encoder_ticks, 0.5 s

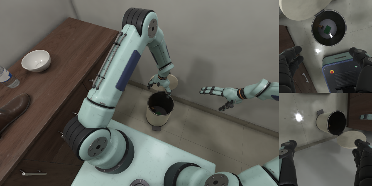R joints 29 48 15 101 -15 33 -102, 597 -250 687, 10 44 -89, 18 87 45, 152, tips 0 -92 177, 15 90 178, -15 91 178. L joints -15 62 -9 101 -37 27 110, 569 100 612, 0 0 -100, -20 -98 0, 130, tips 0 77 177, 15 -75 178, -15 -76 178. Torso joints 418. Camera 31 26 1487, 46 20 -87, 40 -92 0
2380,2591,2217,3203,1880,2427,891,152,0,-92,177,15,90,178,-15,91,178,1875,2754,1940,3200,1631,2358,3300,130,0,77,177,15,-75,178,-15,-76,178,418

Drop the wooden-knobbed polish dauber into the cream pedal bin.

done
